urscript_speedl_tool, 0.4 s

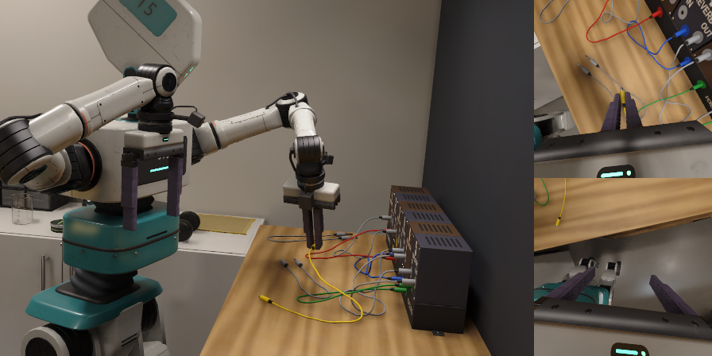R -201 308 1207, 0 100 0, -44 0 -90, 128. L 146 437 1550, 15 94 30, 91 -1 -42, 11. Base. Camera 552, 1 18 98, 100 -6 0

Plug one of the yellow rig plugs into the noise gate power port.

speedl(in_tool([0.000, 0.000, 0.000, 0.00, 0.00, 0.00]), a=5) # right
rq_move(0) # right
speedl(in_tool([0.223, -0.132, 0.071, -0.23, 0.01, 0.60]), a=5) # left
rq_move(255) # left
set_base([0.000, 0.000, 0.000])
